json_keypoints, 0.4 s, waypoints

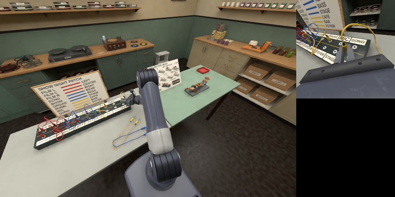R 668 -19 109, 75 54 -38, 59 -81 0, 12. Base. Head -31 45. Camera 11 111 762, 60 -37 -71, -52 -85 0
{"arm": {"points": [578.5, -84.2, 153.7, 659.0, -5.8, 108.7, 677.9, -31.9, 108.6]}, "base": [0.0, 0.0, 0.000], "head": [-0.549, 0.787]}

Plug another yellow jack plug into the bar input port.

{"arm": {"points": [578.3, -84.7, 152.4, 662.2, -11.0, 107.3, 674.1, -27.4, 107.2]}, "base": [0.0, -0.3, 0.000], "head": [-0.534, 0.791]}
